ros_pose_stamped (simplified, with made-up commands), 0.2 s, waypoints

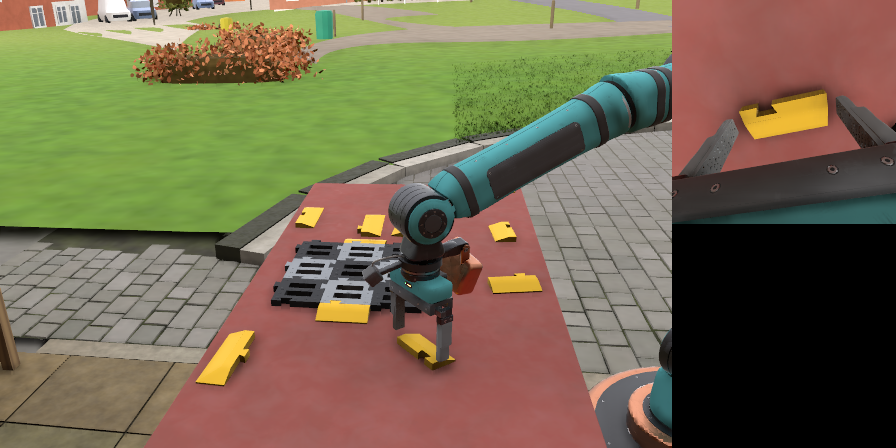R 607 363 834, -1 0 -100, 73 -69 -1, 110. Base. Camera 468 1278 1407, 27 -89 -37, -96 -28 -4
pose: {position: {x: 0.6068, y: 0.3631, z: 0.8339}, orientation: {x: -0.918, y: -0.397, z: 0.003, w: 0.001}}
gripper: {position: 0.1100}
base: {forward: 0.0000, left: 0.0000, turn_left: 0.000}

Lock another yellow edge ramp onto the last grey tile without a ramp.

pose: {position: {x: 0.6072, y: 0.3630, z: 0.8265}, orientation: {x: -0.918, y: -0.397, z: 0.003, w: 0.001}}
